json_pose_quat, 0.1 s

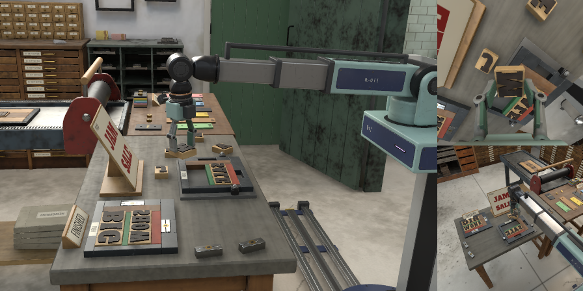R 775 36 953, -4 -3 -100, -81 -58 5, 54. Camera 861 1327 1395, -14 -94 -32, -99 14 3
{"arm": {"position": [0.775, 0.036, 0.953], "rotation": [0.022, 0.889, -0.458, -0.010], "gripper": 0.054}}

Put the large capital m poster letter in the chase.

{"arm": {"position": [0.753, 0.102, 0.949], "rotation": [0.024, 0.786, -0.617, -0.017], "gripper": 0.043}}
